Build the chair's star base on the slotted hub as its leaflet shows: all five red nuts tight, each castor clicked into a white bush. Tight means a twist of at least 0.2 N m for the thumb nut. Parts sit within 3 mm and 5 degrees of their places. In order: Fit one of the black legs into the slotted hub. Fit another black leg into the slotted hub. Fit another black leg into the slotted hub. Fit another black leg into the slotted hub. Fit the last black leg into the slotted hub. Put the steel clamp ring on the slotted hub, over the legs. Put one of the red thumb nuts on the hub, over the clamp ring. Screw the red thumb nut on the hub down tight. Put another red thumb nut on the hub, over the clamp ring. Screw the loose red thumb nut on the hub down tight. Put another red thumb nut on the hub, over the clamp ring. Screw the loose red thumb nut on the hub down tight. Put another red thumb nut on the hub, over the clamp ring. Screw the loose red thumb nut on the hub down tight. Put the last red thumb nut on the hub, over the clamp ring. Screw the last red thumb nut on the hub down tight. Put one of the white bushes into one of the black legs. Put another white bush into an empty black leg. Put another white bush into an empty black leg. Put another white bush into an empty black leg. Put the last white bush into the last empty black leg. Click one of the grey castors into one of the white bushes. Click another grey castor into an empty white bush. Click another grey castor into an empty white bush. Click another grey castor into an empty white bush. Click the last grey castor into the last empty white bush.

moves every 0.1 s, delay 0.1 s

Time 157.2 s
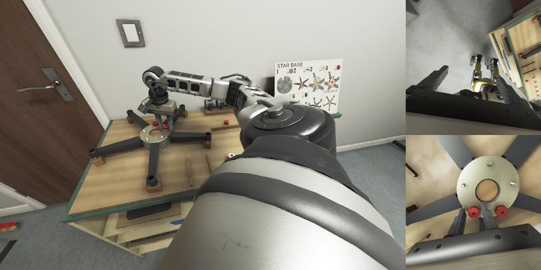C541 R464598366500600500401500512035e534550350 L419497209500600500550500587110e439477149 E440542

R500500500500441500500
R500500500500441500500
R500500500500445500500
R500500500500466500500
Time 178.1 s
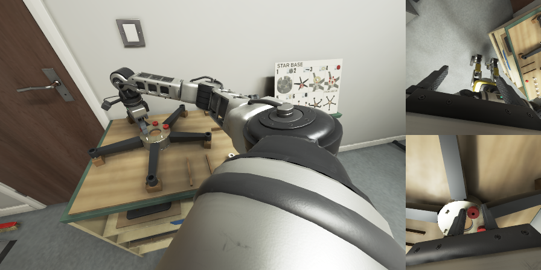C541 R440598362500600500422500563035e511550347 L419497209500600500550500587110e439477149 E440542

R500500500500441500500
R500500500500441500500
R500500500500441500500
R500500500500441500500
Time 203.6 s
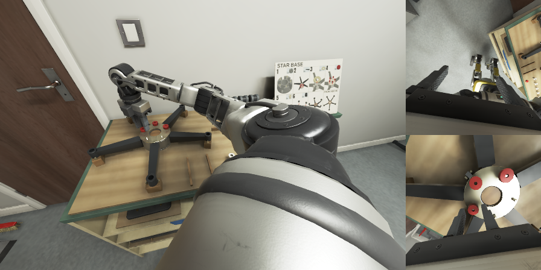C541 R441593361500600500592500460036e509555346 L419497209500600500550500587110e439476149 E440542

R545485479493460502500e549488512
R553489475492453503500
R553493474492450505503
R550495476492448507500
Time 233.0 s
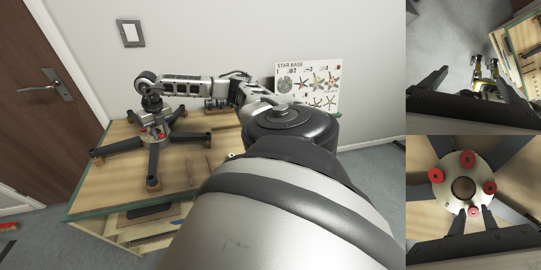C541 R462597352500600500564500577035e534547350 L419497209500600500550500587110e439476149 E440542

R500500500500441500500
R500500500500441500500e501494501
R500500500500441500500
R500500500500441500500
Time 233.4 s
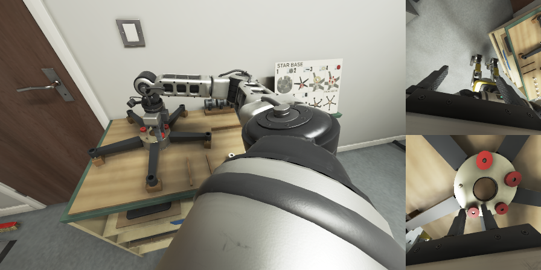C541 R462597352500600500479500598035e534545351 L419497209500600500550500587110e439477149 E440542

R500500500500441500500
R500500500500441500500
R500500500500441500500
R500500500500441500500
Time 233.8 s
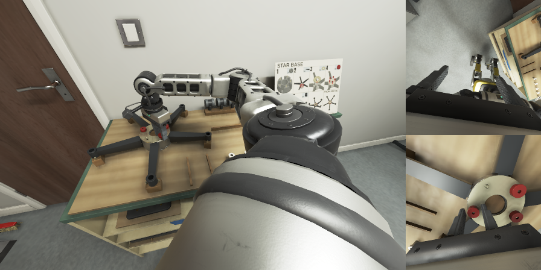C541 R462597352500600500416500555035e534545351 L419497209500600500550500587110e439476149 E440542

R500500500500441500500
R500500500500441500500
R500500500500441500500
R500500500500441500500
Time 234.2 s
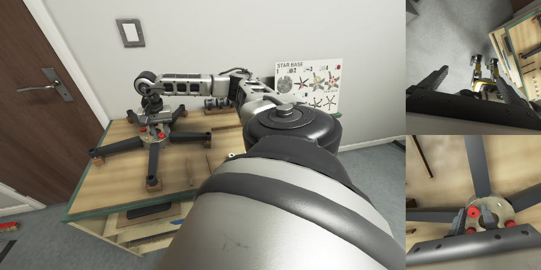C541 R462597352500600500409500459035e534545351 L419497209500600500550500587110e439476149 E440542

R500500500500441500500
R500500500500445499500
R500500500500466499500
R500500500500488500500
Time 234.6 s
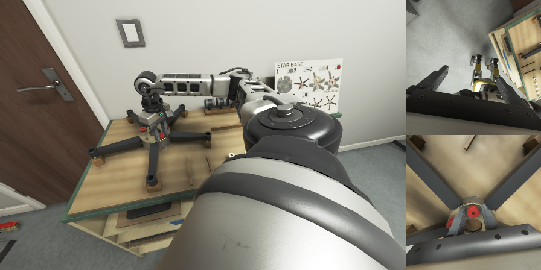C541 R462597352500600500462500407035e534545351 L419497209500600500550500587110e439476149 E440542

hold
R500500500500500500500
R500500500
R500500500500504500465
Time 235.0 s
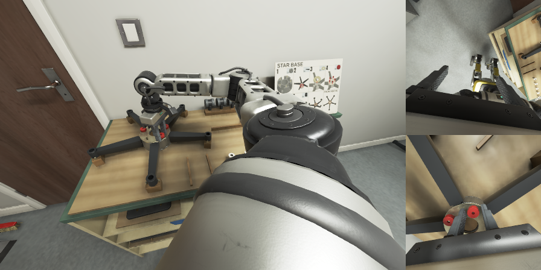C541 R462597352500600500473500404035e534545351 L419497209500600500550500587110e439476149 E440542

R500500500500523500500e501498500
R500500500500543500500
R500500500500553500500
R500500500500554500500
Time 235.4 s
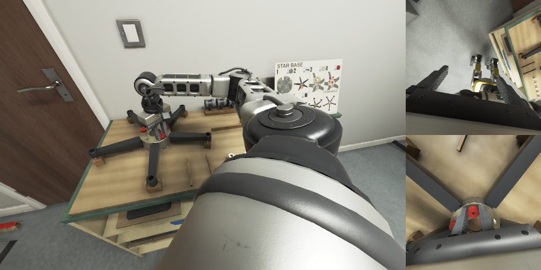C541 R462598352500600500427500432025e534545351 L419497209500600500550500587110e439477149 E440542

R500500500500554500500
R500500500500554500500
R500500500500554500500
R500500500500554500500e500499500
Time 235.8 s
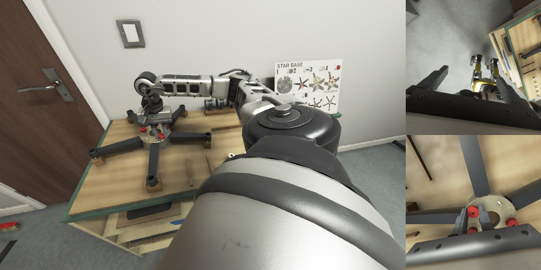C541 R462598352500600500400500507025e534546351 L419497209500600500550500587110e439477149 E440542

R500500500500554500500
R500500500500555500500
R500500500500555500500
R500500500500554500500
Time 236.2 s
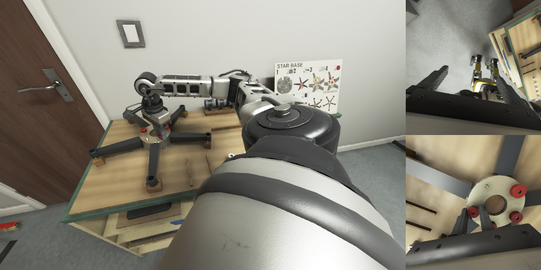C541 R462598352500600500430500571025e534546351 L419497209500600500550500587110e439477149 E440542

R500500500500554500500
R500500500500554500500
R500500500500554500500e500497501
R500500500500554500500
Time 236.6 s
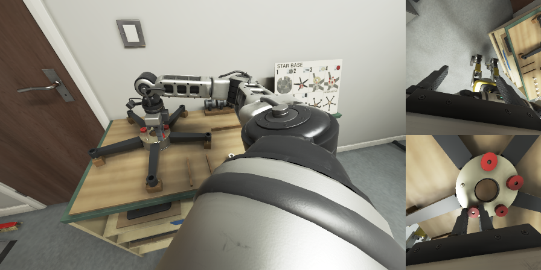C541 R462598352500600500514500599025e534546351 L419497209500600500550500587110e439477149 E440542

R500499500500554500500
R500499500500552500500
R500499500500542500500
R500499500500531500500
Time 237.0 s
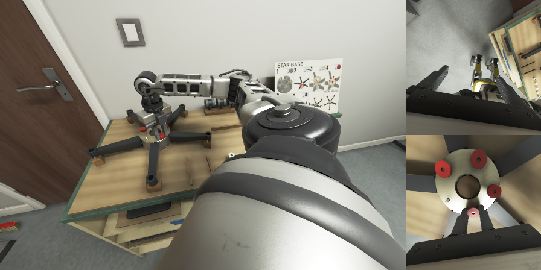C541 R462597352500600500573500568025e534546351 L419496209500600500550500587110e439476149 E440542

R500499500500526500500
R500499500500526500500
R500499500500526500500
R500499500500525500500
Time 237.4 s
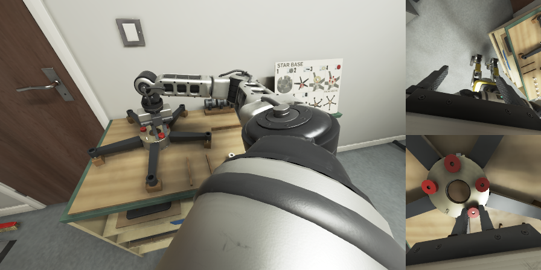C541 R462597352500600500596500529025e534547350 L419496209500600500550500587110e439476149 E440542

R500499500500525500500
R500499500500525500500
R500499500500525500500
R500499500500526500500
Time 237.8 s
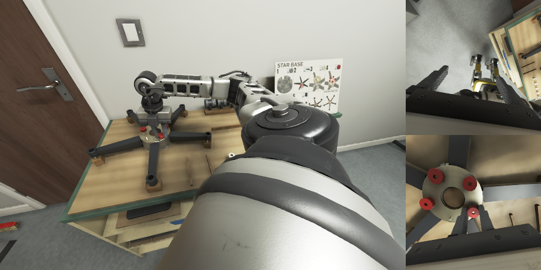C541 R462597352500600500600500496025e534547350 L419497209500600500550500587110e439476149 E440542

R500499500500526500500
R500499500500525500500
R500499500500519500500
R500499500500513500500
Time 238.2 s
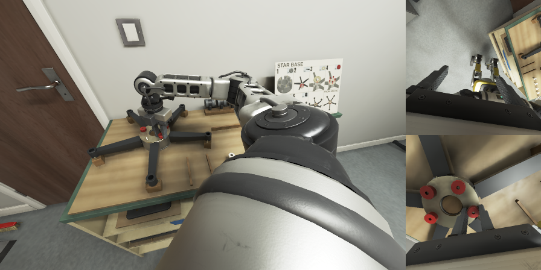C541 R462597352500600500592500461025e534547350 L419496209500600500550500587110e439476149 E440542

R500500500500510500500
R500500500500509500500
R500500500500508500500
R500500500500509500500
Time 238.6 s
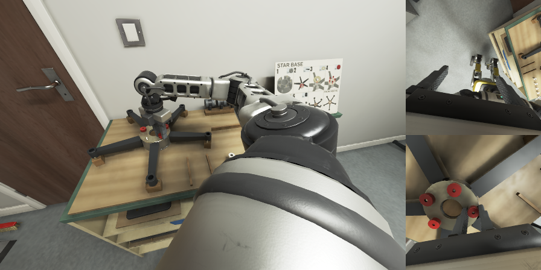C541 R462597352500600500586500448024e534548350 L419497209500600500550500587110e439476149 E440542

R500500500500516500500
R500500500500522500500
R500500500500524500500
R500500500500524500500
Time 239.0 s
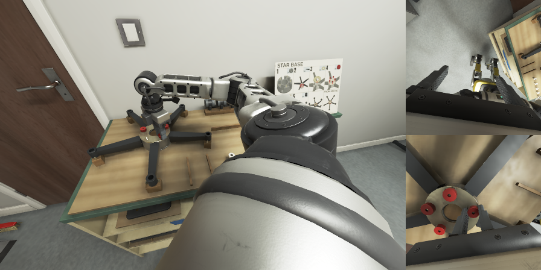C541 R462597352500600500570500428023e534548350 L419497209500600500550500587110e439476149 E440542

R500500500500497500500
hold
hold
hold
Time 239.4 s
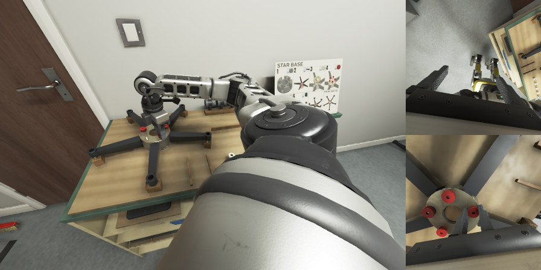C541 R462597352500600500568500426023e534548350 L419497209500600500550500587110e439476149 E440542

hold
R500500500500477500512
R500500500500455500500
R500500500500448500500
R500500500500451500465
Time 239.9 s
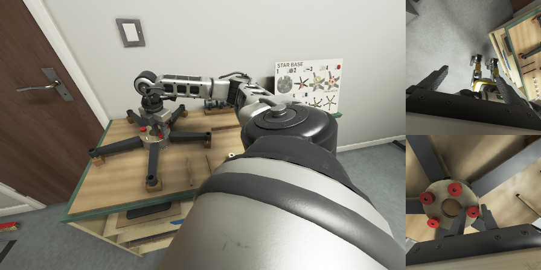C541 R462597352500600500592500461035e534548350 L419497209500600500550500587110e439476149 E440542

R500500500500469500500
hold
hold
R500500500500502500500
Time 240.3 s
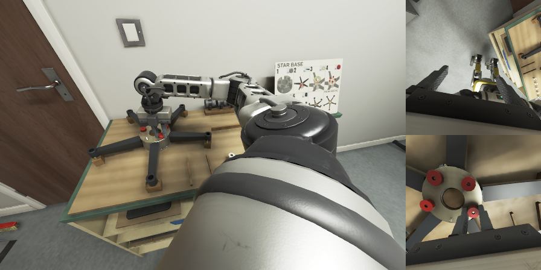C541 R462597352500600500600500497023e534548350 L419497209500600500550500587110e439476149 E440542

R500500500500513500500
R500500500500525500500
R500500500500531500500
R500500500500532500500
